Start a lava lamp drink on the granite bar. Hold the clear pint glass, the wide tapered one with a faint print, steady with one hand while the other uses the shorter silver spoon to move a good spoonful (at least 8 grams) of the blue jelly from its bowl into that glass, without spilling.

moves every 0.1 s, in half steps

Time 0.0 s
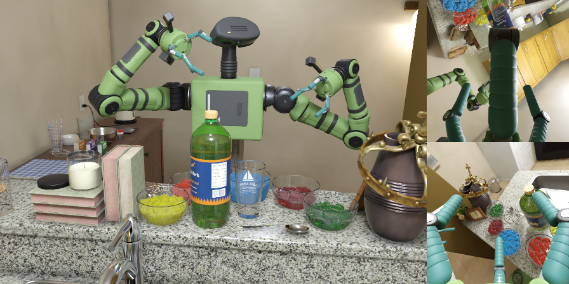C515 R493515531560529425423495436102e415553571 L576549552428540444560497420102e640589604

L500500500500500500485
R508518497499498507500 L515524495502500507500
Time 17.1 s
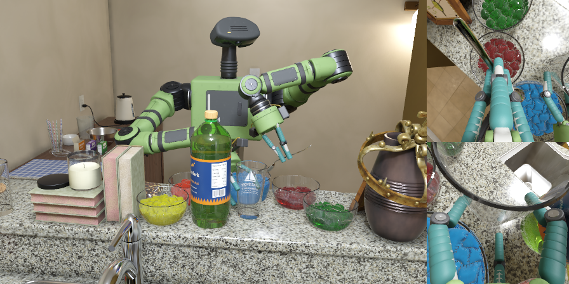C515 R526607504543557430460443429088e435586564 L557584518546582468445498417013e597522553

L488514508
L478528513
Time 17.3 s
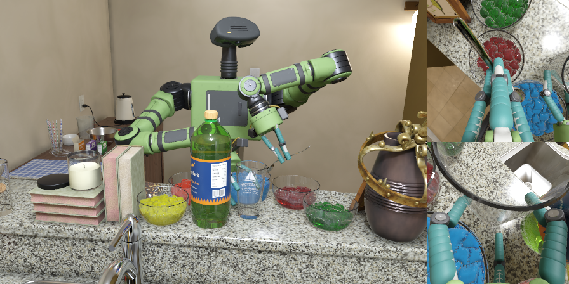C515 R526607504543557430460443429088e435586564 L557584519546582468445498417013e597522552

L471536518
L471536518
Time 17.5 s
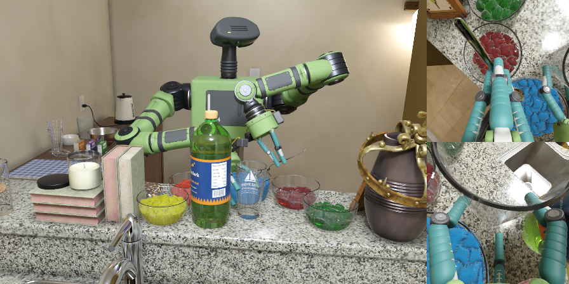C515 R526607504543557430460443429088e435586564 L554589521547582467445498417013e594523551

L474532517
L477528514
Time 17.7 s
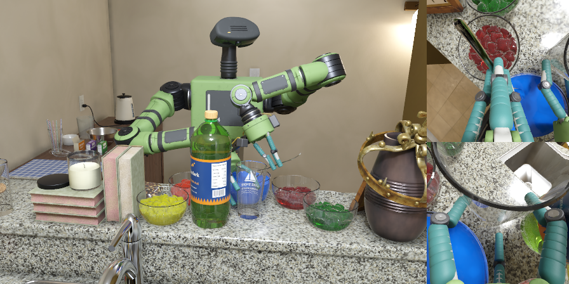C515 R526607504543557430460443428088e435586564 L551592522547582468445499417013e592524549

L480524514
L480522514
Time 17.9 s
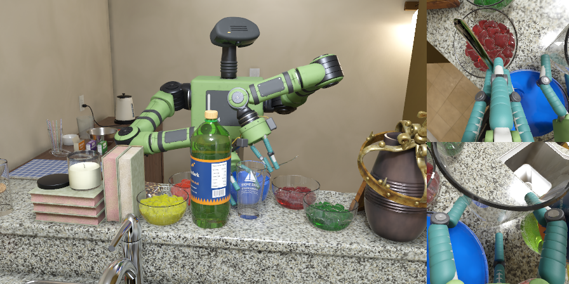C515 R526607504543557430460443429088e435586564 L549594524547582468445498417013e589525548

L481520513
L480518511
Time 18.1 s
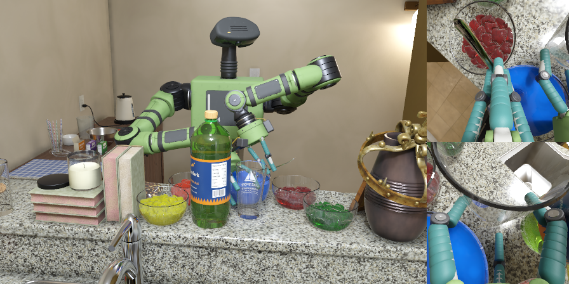C515 R526607504543557430460443429088e435586564 L547596525547582467445498417013e587526547

L482518511503500505500
L482518511508500512500
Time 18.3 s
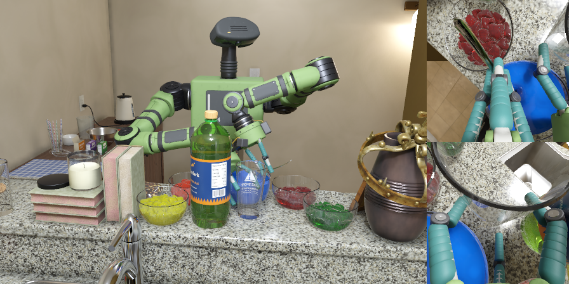C515 R526607504543557430460443429088e435586564 L546597526545583468445498417013e586527547

L484518510513500519500
L484516510514500523500
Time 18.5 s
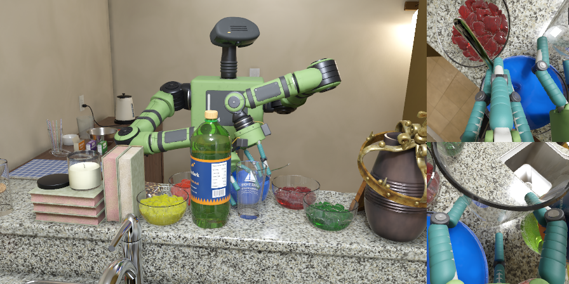C515 R526607504543557430460443428088e435586564 L544599527540587472445498417013e587528546

L488510508514500523500
L488504508514500523500
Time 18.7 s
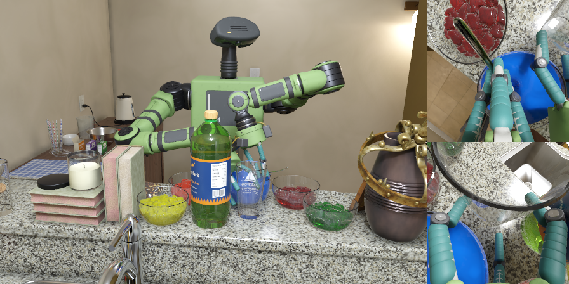C515 R526607504543557430460443428088e435586564 L543600527533591476445498417013e591530546

L492500506516500524500
L493498505516500524500
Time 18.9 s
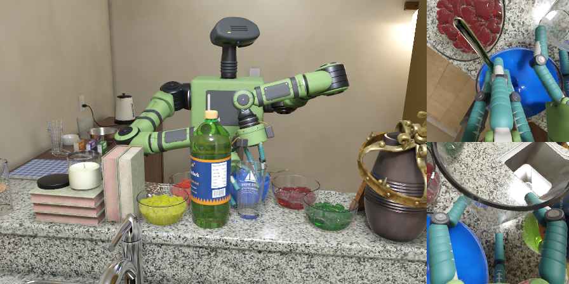C515 R526607504543557430460443428088e435586564 L542600528528594480445498417013e594531547

L499498502516500524500
L501496498514500523500e544510514
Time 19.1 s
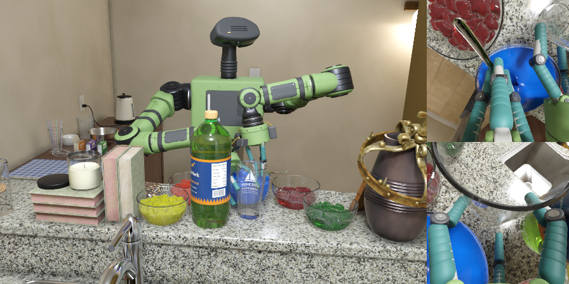C515 R526607504543557430460443428088e435586564 L542600528518597486445498416013e598533548

L507496495514500523500
L508494494516500524500
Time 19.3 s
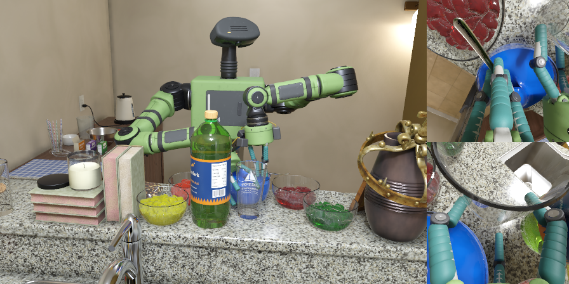C515 R526607504543557430460443428088e435586564 L542600528513599489445498416013e602534549

L511492494516500524500
L512490492514500523500
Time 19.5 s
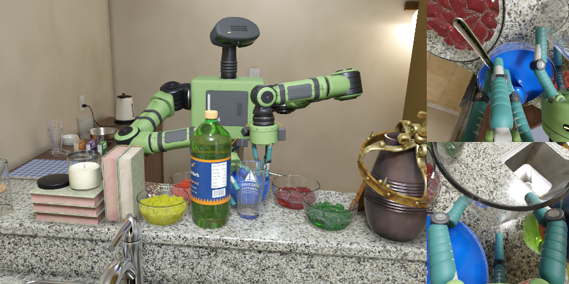C515 R526607504543557430460443428088e435586564 L544599527503600496446498416013e607536551

L514486493514500523500
L512484492514500523500
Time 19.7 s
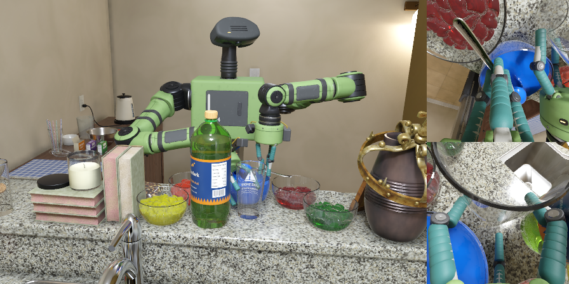C515 R526607504543557430460443428088e435586564 L544598527498600499446498416013e611537553

L511488494510500516500
hold
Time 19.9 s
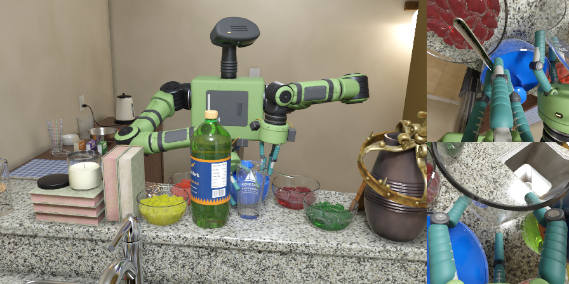C515 R526607504543557430460443429088e435586564 L546596526490599503446497416013e614539554

L500498500
hold
